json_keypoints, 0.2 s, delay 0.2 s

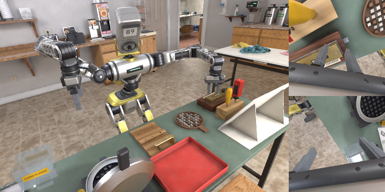R 330 -391 335, 0 0 -100, 96 -29 0, 110. L 404 396 140, 1 0 -100, -64 -77 -1, 42. Base. Camera 1025 -470 671, -77 44 -47, 53 85 -8
{"right": {"points": [329.9, -391.2, 455.3, 267.5, -372.9, 335.3, 392.1, -410.0, 335.3]}, "left": {"points": [403.0, 396.1, 259.6, 384.4, 372.4, 139.3, 423.8, 420.3, 139.8]}, "base": [0.0, 0.0, 0.000]}

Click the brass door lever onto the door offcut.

{"right": {"points": [329.9, -391.7, 455.0, 267.6, -373.3, 335.0, 392.2, -410.4, 335.0]}, "left": {"points": [427.3, 284.0, 259.4, 425.7, 252.7, 139.5, 430.1, 314.5, 139.3]}}
